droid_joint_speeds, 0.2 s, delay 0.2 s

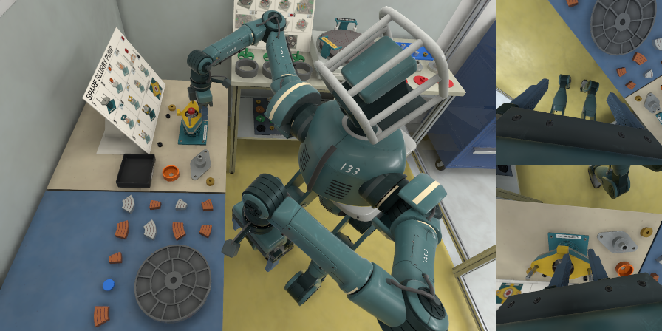R joints 56 125 -55 127 -71 84 25, 218 -473 140, 0 1 -100, 31 95 1, 33. L joints 111 23 -83 95 -69 103 -104, 413 56 247, 0 0 -100, 0 -100 0, 110. Torso joints 298. Base. Camera 627 235 889, -42 -45 -79, -79 61 8

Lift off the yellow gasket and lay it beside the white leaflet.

[-0.02, 0.04, -0.02, -0.03, 0.02, -0.02, 0.14, 0.70, 0.00, 0.01, 0.00, 0.01, 0.00, 0.00, 0.00, 0.00, 0.000, 0.000, 0.000, 0.00]
